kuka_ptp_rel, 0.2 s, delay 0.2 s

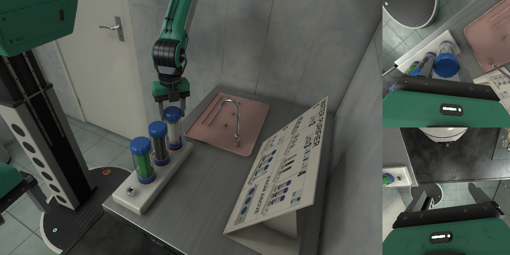R joints 31 73 -41 115 -106 89 -145, 465 -433 1065, 0 0 -100, 0 -100 0, 110. L joints 95 19 -128 104 85 -54 -145, 501 70 981, 0 0 -100, 77 64 0, 58. Torso joints 831. Base. Camera 798 -483 1429, -30 72 -63, 93 38 -1

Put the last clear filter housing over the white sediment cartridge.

L: PTP_REL {A1 0.02, A2 0.09, A3 -0.05, A4 0.10, A5 -0.04, A6 0.01, A7 -0.28}
L: GRIP(70.1)
